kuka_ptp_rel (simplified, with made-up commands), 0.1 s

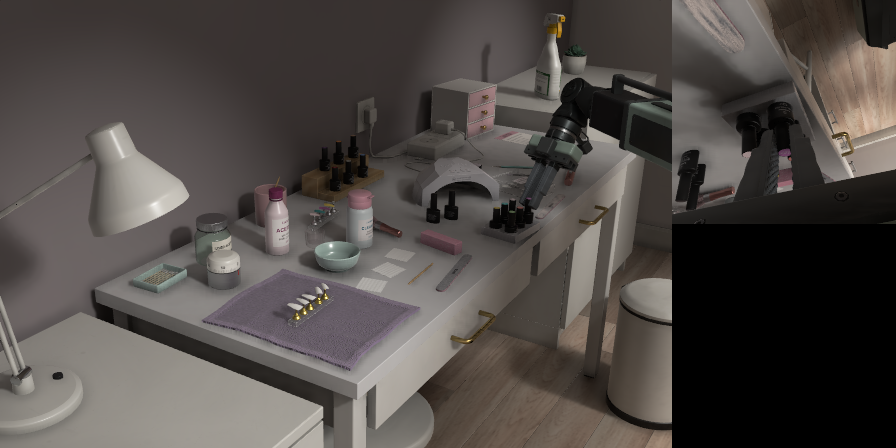R joints 39 104 34 -104 -111, 571 -249 63, 15 57 -80, -97 25 0, 14. Torso joints 519. Camera -47 1411 709, 52 -77 -38, -83 -56 0

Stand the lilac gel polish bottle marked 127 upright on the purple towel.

PTP_REL {A1 0.00, A2 1.0, A3 0.05, A4 -0.02, A5 0.02}
GRIP(0.2)
